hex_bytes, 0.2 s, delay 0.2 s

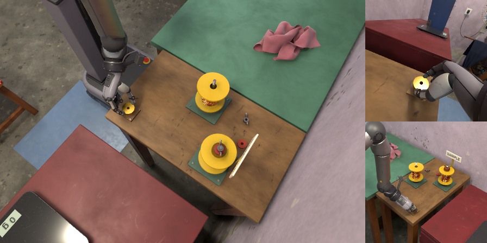R -165 668 302, 41 85 -34, -65 0 -76, 20, tips 12 15 104, 13 59 105, 5 37 57, -9 34 52. Base. Camera 703, 1 93 36, 100 -1 0

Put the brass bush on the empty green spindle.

9A96D975D8827FD72EEEC8008008008008008008008017F48008077ED800800800
